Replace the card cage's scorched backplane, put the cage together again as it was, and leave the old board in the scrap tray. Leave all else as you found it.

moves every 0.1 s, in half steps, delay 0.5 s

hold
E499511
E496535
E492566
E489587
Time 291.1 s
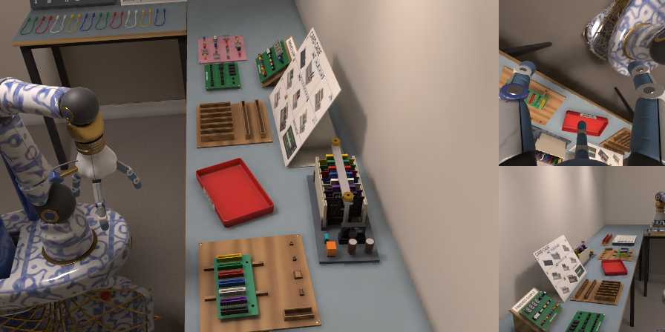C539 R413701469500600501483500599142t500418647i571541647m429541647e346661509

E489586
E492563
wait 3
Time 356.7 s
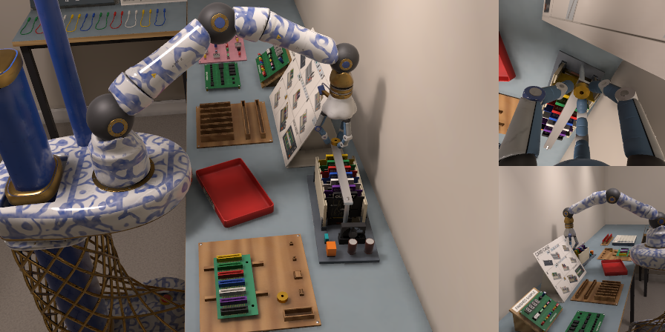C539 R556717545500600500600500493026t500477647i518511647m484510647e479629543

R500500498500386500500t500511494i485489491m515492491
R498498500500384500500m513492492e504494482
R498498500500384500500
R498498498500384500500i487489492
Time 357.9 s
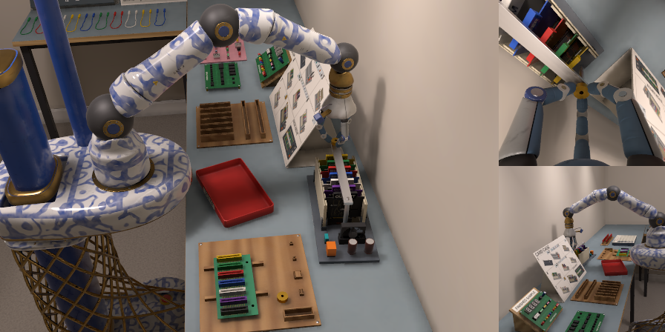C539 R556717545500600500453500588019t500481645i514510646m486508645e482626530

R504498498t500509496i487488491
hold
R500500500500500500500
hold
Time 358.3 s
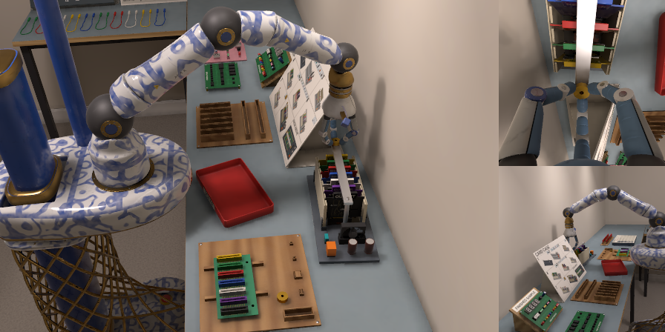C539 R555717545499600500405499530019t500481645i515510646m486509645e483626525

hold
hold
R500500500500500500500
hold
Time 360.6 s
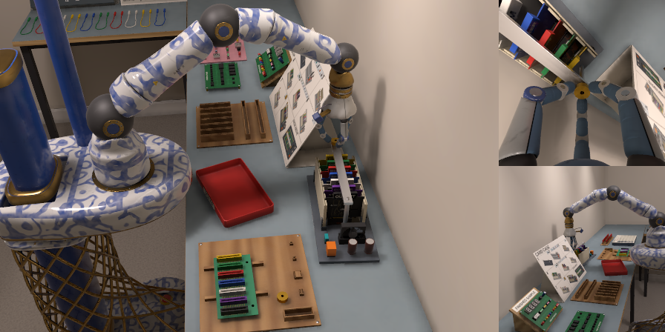C539 R556717545500600500497500600024t500479645i518510645m484509645e481626534

R500500500500610500500
R498500500500610500500t500497501i501500500m498501501
R498500500500584500500t500498501m498500501
R500500500500544500500t500504499i495496498m505496498
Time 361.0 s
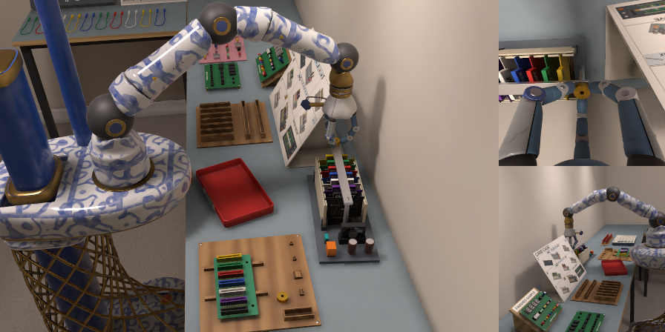C539 R556717545500600500569500573024t500479645i518511646m484510645e480628538

R500498498500510500500t500510496i488493494m512493494
R500498500500490500500t500512495i485491492m515491492
R500498500500458500500e500500500
R500496500500418500500t500505498i491495496m508496496
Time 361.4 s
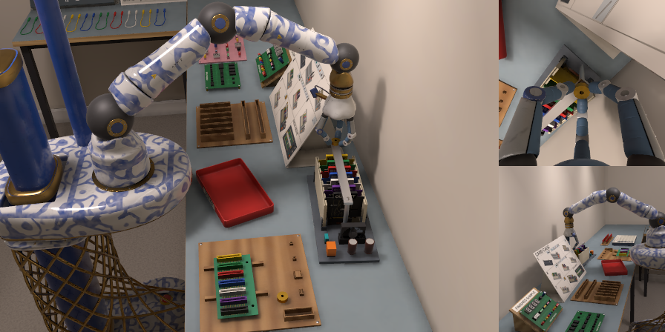C539 R556717545500600500600500504025t500478646i518511646m484510646e479629542

R500498500500394500500
R500498498500386500500t500507497i490494495m510495495
R500498500500384500500t500509496i488493494m512494494
R500498498500384500500t500510496i486492493m514493493
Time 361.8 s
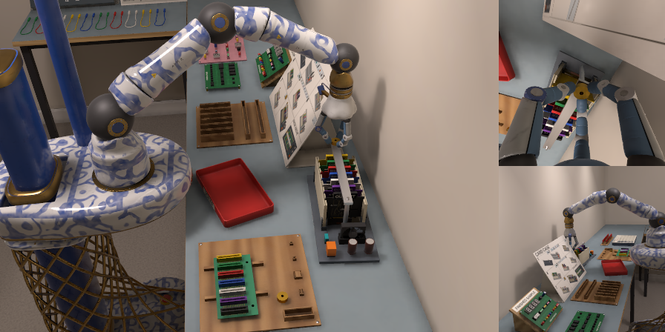C539 R556717545500600500600500499020t500481645i516509645m485508645e479629542

R500498498502384500500
R500498498502386500500
R500498500500386500500e504496480
R500498500500384500500i486492492
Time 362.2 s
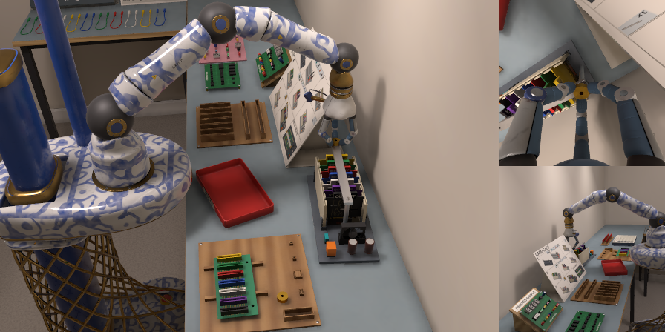C539 R556717545500600500574500567020t500481645i516509645m485508645e480627538

R500498500500384500500
R502498500500384500500
R502498500500386500500
R502498500502386500500e506500480
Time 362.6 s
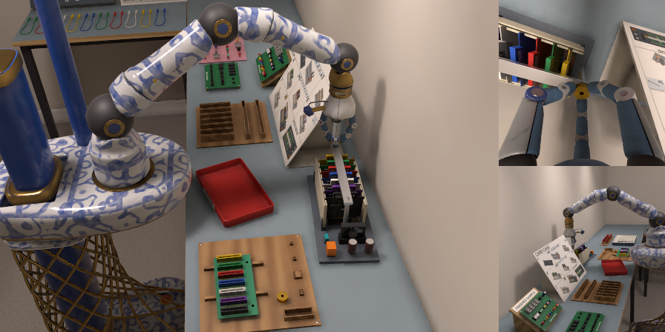C539 R556717545500600500500500600020t500481645i516509645m486508645e481626532

R502498500502414500500
R500498500500458500500
hold
hold
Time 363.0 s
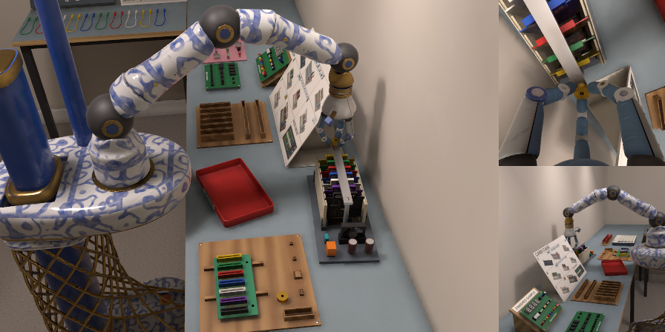C539 R556717545500600500426500568020t500482645i516510645m486508645e482626527

R502498500500498500500t500506498i490494495m510495495
Rt500502500i497498499m503498499
R502498500500518500500t500499500i501500500m499500500
R500498500500544500500t500498500i501500500m499500500
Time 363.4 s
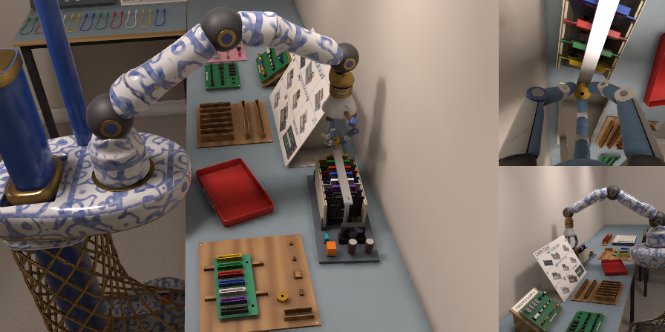C539 R556717545500600500403500525020t500482645i516510645m485509646e483626526

R500500500500576500500t500498499i501500499m499500499
R500500500500598500500
R500500500500608500500
R498500500500610500500
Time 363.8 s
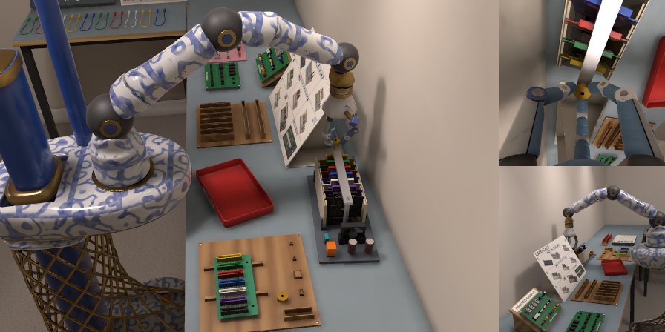C539 R556717545500600500403500525022t500481646i517511646m485510646e483626526

R498500500500610500500
R500500500498610500500
R500500500498610500500
R500500500500610500500e493508530
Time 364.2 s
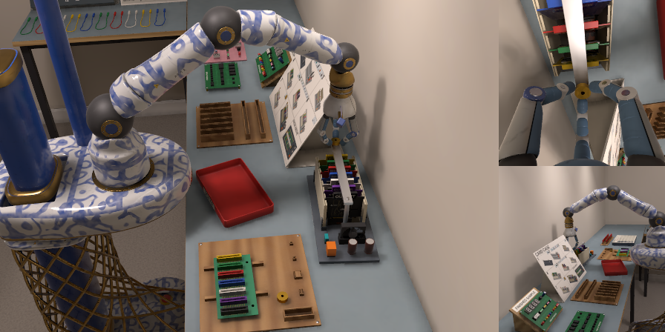C539 R556717545500600500432500573025t500479645i518511645m483510646e482626529

R500500500500610500500m499501500
R500500500500610500500
R500500498500610500500t500500501i500500501m498501501
R500500498500610500500t500499501i501500501
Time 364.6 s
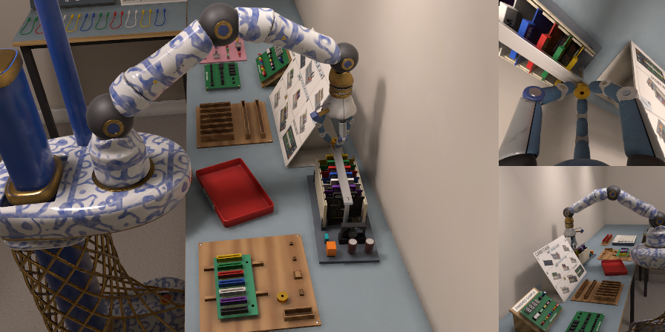C539 R556717545500600500505500600025t500479645i518511645m483510645e481626534

R500500500500610500500
R500500500498604500500t500501501i499499501m501499501
R498500500500568500500t500503501i497498501m503498501
R500498500500528500500t500504500i496498500m503498500
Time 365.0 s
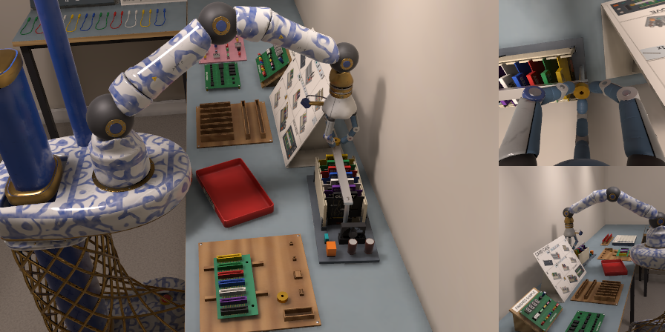C539 R556717545500600500574500567026t500479645i518511645m483511645e479628539

R500498500500500500500t500504498i494497497m505497497
R500498500500480500500t500508496i489494494m510494494
R500498500500442500500t500511494i486492492m514492492e501496494
R500498500500406500500t500509496i490493494m511494494
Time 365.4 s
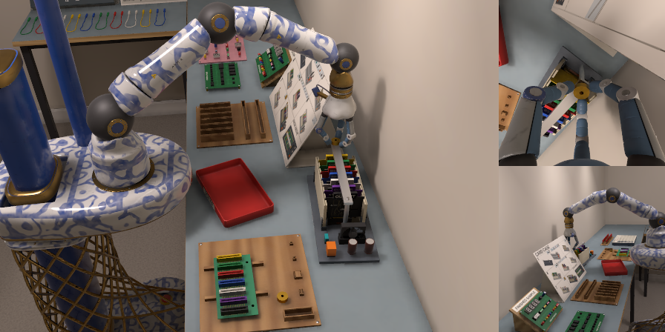C539 R556717545500600500600500498027t500479647i519511647m482511647e479629543

R500496500500390500500t500507497i492494495m510496495
R500496500502386500500t500508496i491493494m512496494
R500498500502384500500t500510495i489491493m513495493
R500496500500384500500i488491493m513494493
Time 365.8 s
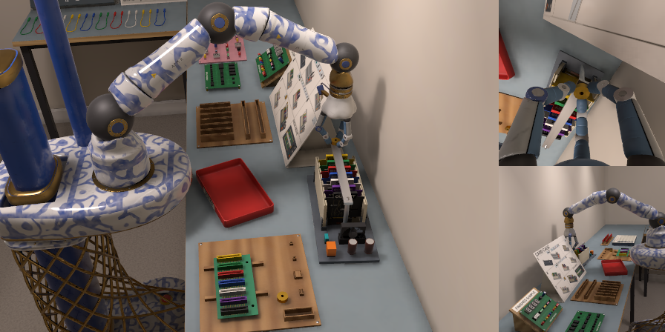C539 R556717545500600500600500503020t500481646i515510646m484508646e479629542

R500496500500384500500e504494482
R500496500500386500500
R500496500500386500500
R500496500500384500500
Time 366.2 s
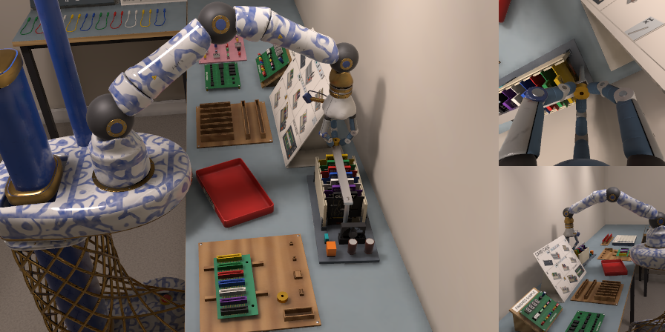C539 R556717545500600500568500573020t500481646i515509646m485508645e480627537

R500496500502386500500
R500496498502384500500
R500496498500384500500
R500496500500392500500e504500482
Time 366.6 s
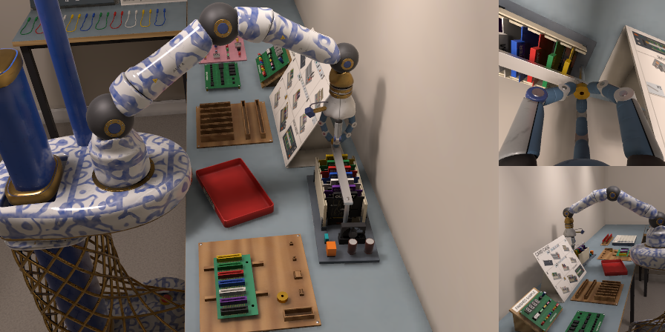C539 R556717545500600500492500600020t500482645i516509646m485508645e481626533

R500496500500432500500
R502496500500472500500i488490492m513494493
hold
hold
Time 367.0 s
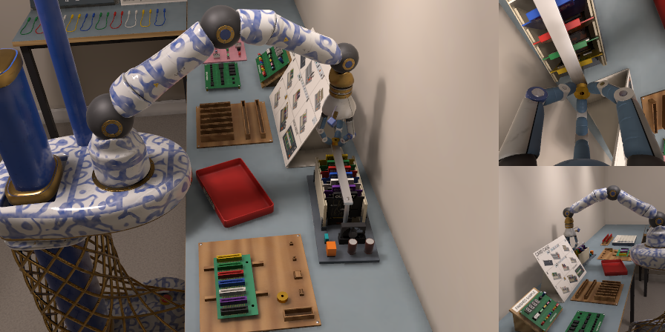C539 R556717545500600500421500561020t500482645i516510646m485508645e482626527

R500500500500500500500
hold
hold
hold
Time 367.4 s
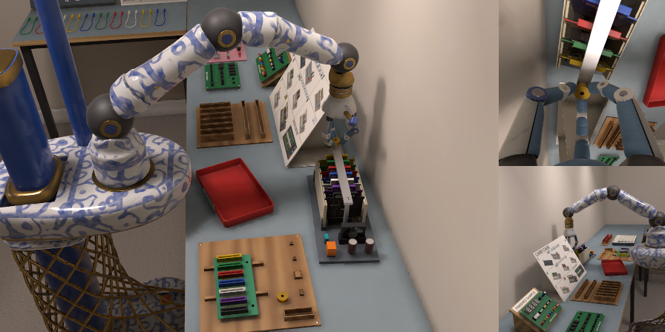C539 R556717545500600500403500524020t500482645i516510646m485509645e483626525

R500498498500500500500t500507497i489491494m511495495
R500496498t500503499i495496498m505498498
R500496498500520500500t500499500i501500500m499500500
R500498498500546500500i501500500m499500500
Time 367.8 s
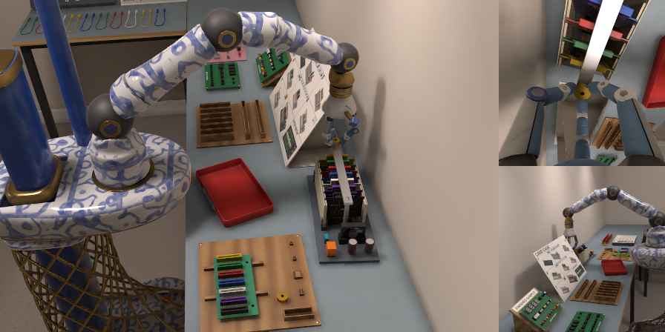C539 R556717545500600500403500523019t500482645i516510645m486509645e483626525

R500498500500576500500t500498499i501501499m499500499
R500500500500598500500
R500500500500608500500t500499500
R500500500500610500500
R498500500500612500500
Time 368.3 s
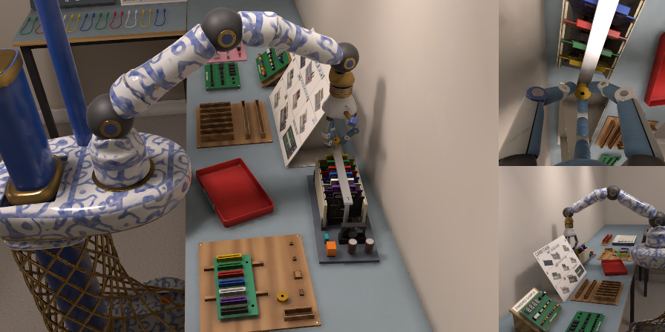C539 R556717545500600500407500537023t500481645i518510646m484510646e483626526

R498500498498610500500
R500500500498610500500e493506530
R500500500500610500500
R500500500500610500500
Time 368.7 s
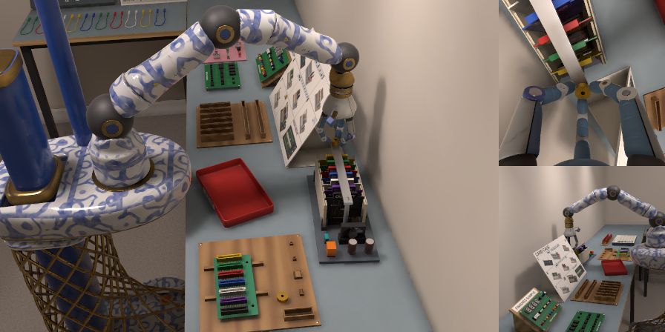C539 R556717545500600500456500590025t500480645i518511645m483510645e482626530

R500500498500610500500m499500500
R500500500500610500500
R500500500500610500500i501500501m499501501
R500498498500610500500t500499501m499501501e496512528
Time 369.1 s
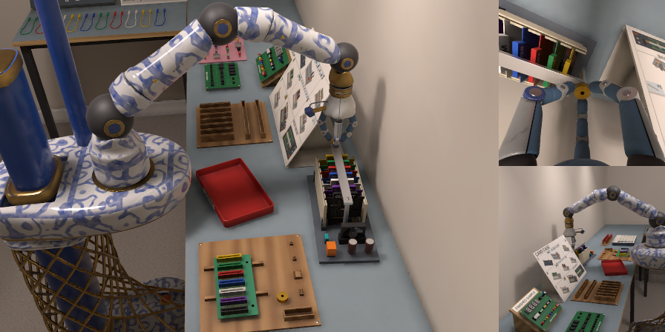C539 R556717545500600500533500594025t500479645i518511645m483510645e480626535

R500498500500604500500t500497501i500499501m499500501
R500500500500568500500i497498501m502498501
R500500500500528500500
R500500498500500500500t500501500i499499499m501500500
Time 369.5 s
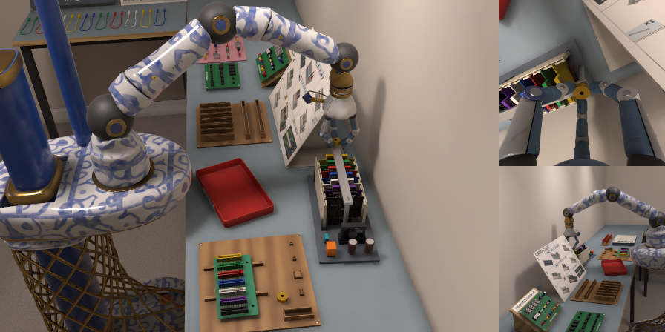C539 R556717545500600500591500542026t500479645i518511645m483510645e479628539

R500500500500480500500t500506498i494496496m506497497
R498498500500442500500t500504500i498499500m502499500
R498498500500408500500t500503501i501501501m499500501
R500498500500388500500t500501499i496496498m504498498
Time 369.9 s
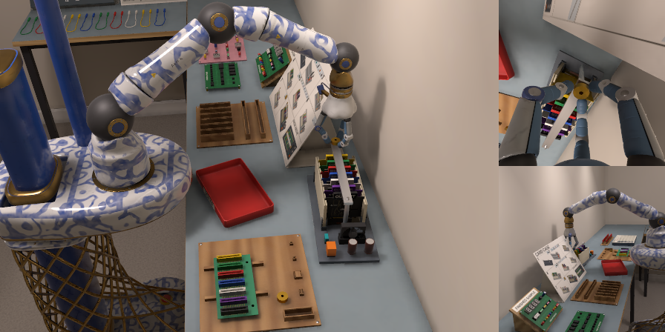C539 R556717545500600500600500493026t500477646i517510647m483510647e479629543

R500500500500386500500t500506496i490491493m511494494
R500500500500384500500t500510494i484488490m516491491
R498498498500384500500i486489491m514493492e504492480
R498496498500384500500m513493493
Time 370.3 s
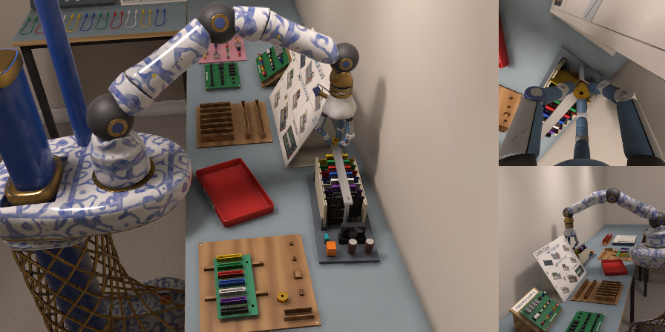C539 R556717545500600500595500530023t500480646i516511647m484509647e479628541

R500498498500386500500t500509496
R500498498500386500500
R500496498500386500500
R500496498500384500500
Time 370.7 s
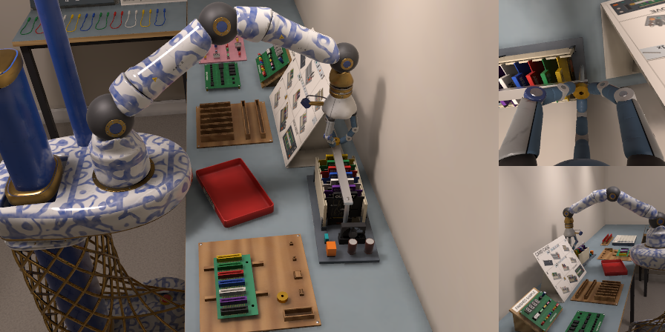C539 R556717545500600500542500591019t500481645i515510645m486508645e480627536

R502496498500384500500e506500478
R502496496500386500500
R502496498502392500500
R502496498502430500500
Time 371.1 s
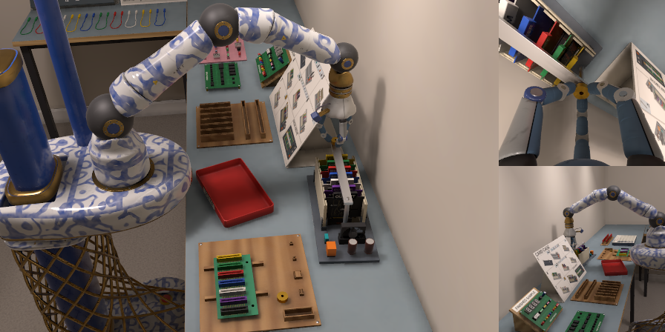C539 R556717545500600500462500593019t500481645i515510645m486508645e481626531

hold
hold
Ri486488491m512492493
R500500500500500500500
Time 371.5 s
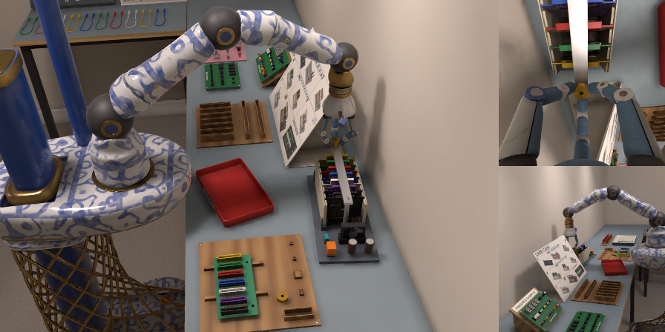C539 R555717545500600500407500536019t500481645i515510645m487509645e483626526

hold
hold
hold
R500500500500500500500
hold
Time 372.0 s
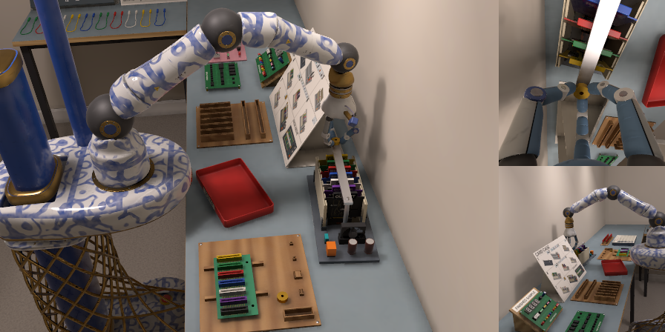C539 R555717545499600500403499524019t500481645i515510645m486509645e483626525

Ri486488491m511493494
hold
Ri487489492m511494495
R502498500t500504499i494495497m505497498
R504496498500496500500t500499500i500501500m499500500
R504498498500510498500i501500500m499500500
R504498498500534498500t500499500i501500500
R502498498500564500500t500499500i500499499m500499499
R502500500500590500500t500501500
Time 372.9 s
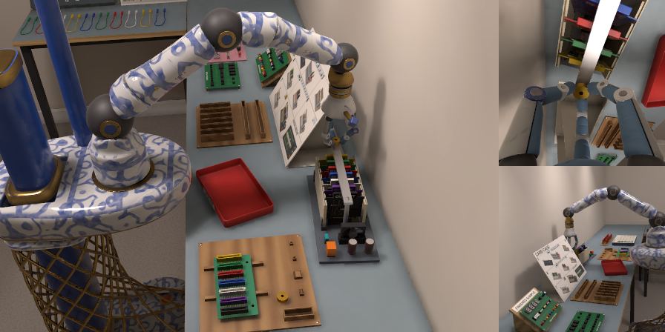C539 R555717545499600500403499524019t500481645i515509645m487508645e483626525

R500500500498606500500i499499499
R498500500498610500500m501498499
R500500500500610500500i498500499
R500500500500610500500
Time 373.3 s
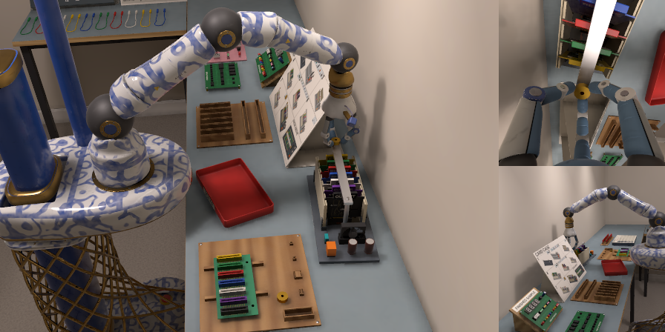C539 R556717545500600501408500538024t500479645i517511646m485511646e482626526

R500500498500610500500
R500500498500610500500e495506530
R500500500500610500500i498500500
R500500500500610500500i497500500
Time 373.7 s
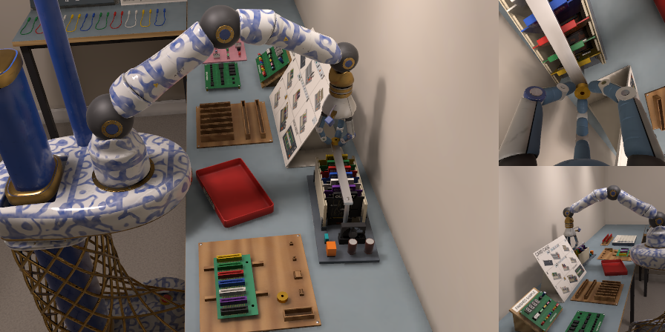C539 R556717545500600500458500591023t500480645i518510646m484510645e481626530

R498500498500610500500
R500498500500610500500m502498499
R500500500500610500500
R500500500500610500500t500497501i499500500m498500501
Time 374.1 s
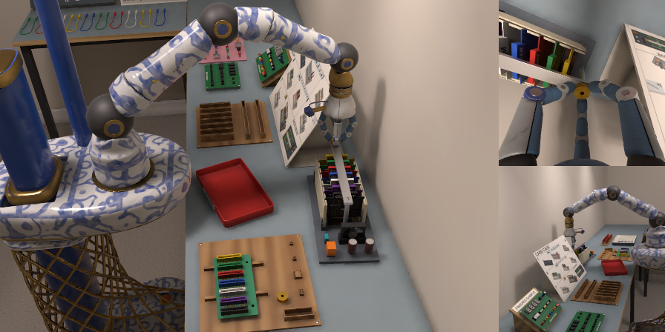C539 R556717545501600500536500593023t500480645i518510645m484510645e480626536

R498500500500584500500t500502499i495497498m503497499
R500500500500544500500t500508497i490493495m509494495
R500500498500510500500t500512495i486491492m515492492
R500498498500490500500t500507498i491495496m509495496
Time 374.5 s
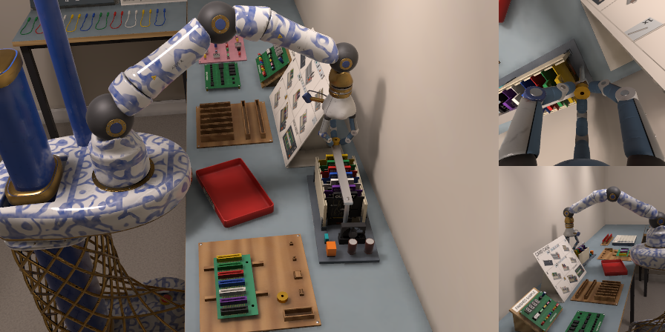C539 R556717545501600500591499540023t500480645i517510646m485509645e479628540

R500498500500458500500i491496496
R500498500500418500500e503498490
R500498500500392500500
R500498500500386500500t500507497i490494495m510495495
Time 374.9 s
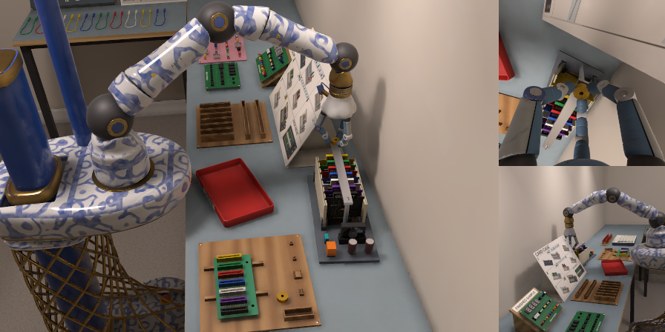C539 R556717545500600500600500492021t500480645i516508645m485509645e479629542

R500498500500386500500t500509496i488492494m512495494
R500498500500384500500t500510495i487491492m514494492
R500498500500384500500m514494493
R500498500500384500500t500509496
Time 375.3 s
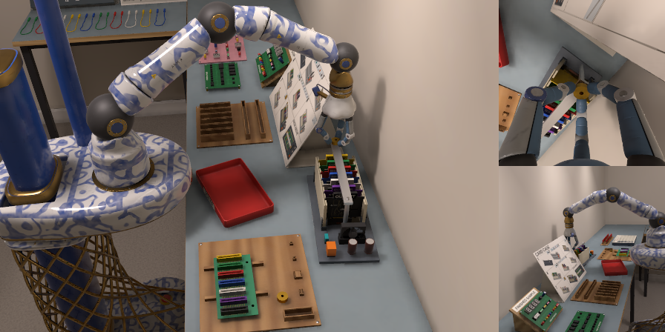C539 R556717545500600500595500532020t500481646i515510645m485508645e479628540

R500498500500386500500m514495493
R500498498500386500500e506496478
R500498498502386500500
R500498500502384500500
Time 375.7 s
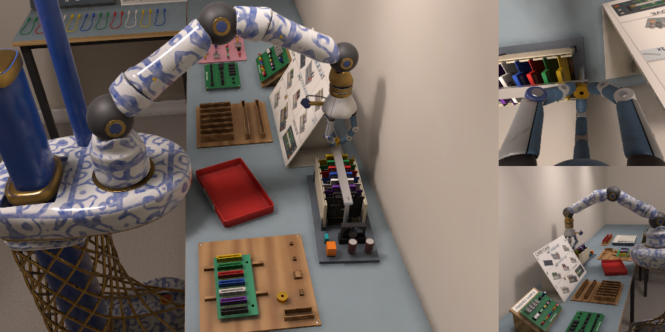C539 R556717545500600500540500592019t500481645i515510645m485508645e480626534

R500498500500384500500
R500498500500386500500
R502498500500414500500e503502488
R502498498500458500500
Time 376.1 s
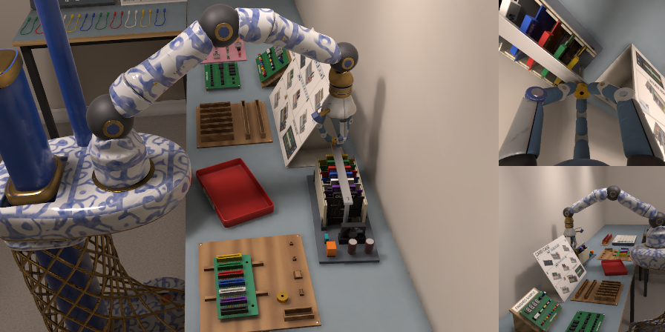C539 R556717545500600500460500592019t500482645i515510645m485508645e482626529

hold
hold
R500500500500500500500
hold
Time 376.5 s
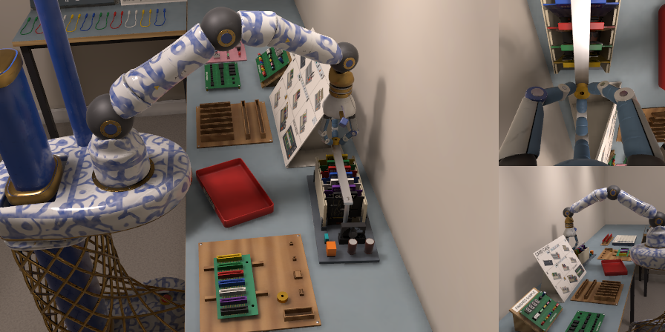C539 R556717545500600500406500534019t500482645i515510645m485508645e483626525

hold
Ri486490492m514495493
hold
R500500500500500500500
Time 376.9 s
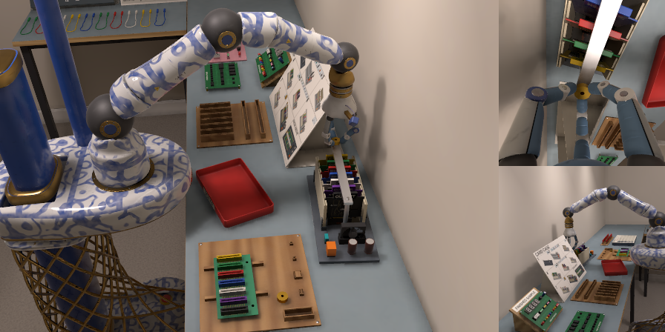C539 R556717545500600500403500524020t500482645i515510645m485509645e483626525

hold
hold
hold
R500498500500498500500t500505498i491493495m509497496
R502498498500500500500t500501499i498498499m502499499
